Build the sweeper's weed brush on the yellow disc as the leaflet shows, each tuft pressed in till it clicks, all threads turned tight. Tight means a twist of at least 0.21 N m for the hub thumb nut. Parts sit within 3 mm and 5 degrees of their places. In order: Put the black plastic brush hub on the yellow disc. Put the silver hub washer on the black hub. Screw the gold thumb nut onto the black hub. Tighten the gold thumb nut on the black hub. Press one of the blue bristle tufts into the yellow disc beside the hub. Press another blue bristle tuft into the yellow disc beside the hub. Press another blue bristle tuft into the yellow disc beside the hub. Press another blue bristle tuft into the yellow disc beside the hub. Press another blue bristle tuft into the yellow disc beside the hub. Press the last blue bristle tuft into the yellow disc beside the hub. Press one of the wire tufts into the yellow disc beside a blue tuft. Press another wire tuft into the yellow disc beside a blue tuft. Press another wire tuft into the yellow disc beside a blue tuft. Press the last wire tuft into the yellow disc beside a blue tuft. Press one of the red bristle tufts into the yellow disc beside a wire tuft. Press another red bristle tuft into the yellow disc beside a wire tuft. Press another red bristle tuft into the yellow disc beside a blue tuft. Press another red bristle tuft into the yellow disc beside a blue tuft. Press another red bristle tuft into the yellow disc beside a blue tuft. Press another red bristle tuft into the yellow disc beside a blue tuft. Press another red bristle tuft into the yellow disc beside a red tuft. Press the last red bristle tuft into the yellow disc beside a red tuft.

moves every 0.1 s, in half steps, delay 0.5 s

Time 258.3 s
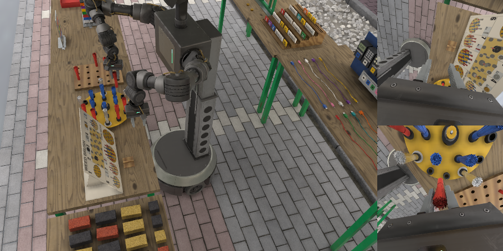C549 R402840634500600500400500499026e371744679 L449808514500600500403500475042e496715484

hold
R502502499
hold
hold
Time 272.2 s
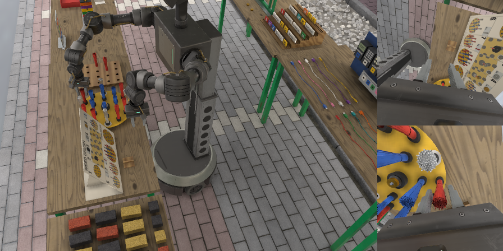C549 R348856615500600500400500499042e372760665 L449808514500600500403500475042e496714484

R500424500e497446511
R500392504e497424521
R505394516e501414528
R509418549e500422557
R516450582
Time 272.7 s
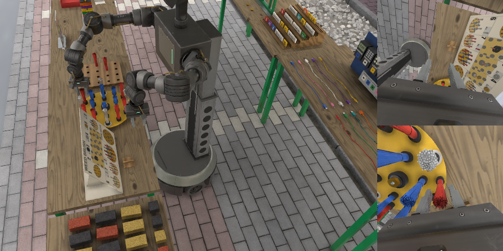C549 R349856615500600500400500499042e372759665 L449808514500600500403500475042e496715484

R519480606
R521500614
R521510617500500500500
R521512614
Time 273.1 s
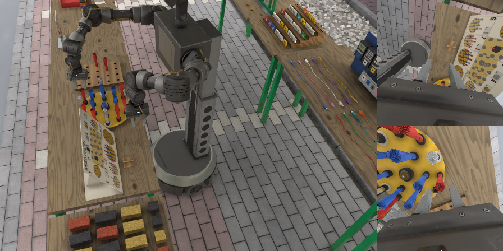C549 R349836617500600500400500499042e372743671 L449808514500600500403500475042e496715484

R522512611
R523510613e525504605
R521510614e531502603
R521510614
